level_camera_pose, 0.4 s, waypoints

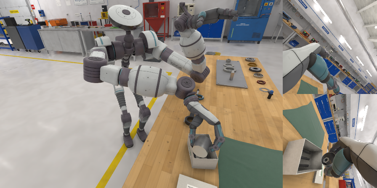R 215 504 408, -29 71 -64, 81 -17 -56, 51, tips 22 21 153, 31 92 154, 6 92 154. L 324 90 737, -10 7 -99, -97 22 11, 119, tips 21 13 152, 30 -130 154, 6 -130 154. Camera 622, -3 52 85, 100 6 0
R554626352471571436581483444051t500500500i500500500m500500500 L581522434490507401403522511119t500500500i500500500m500500500

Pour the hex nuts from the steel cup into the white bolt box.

R554626352463556426587494452036t502526495i499482496m500491498
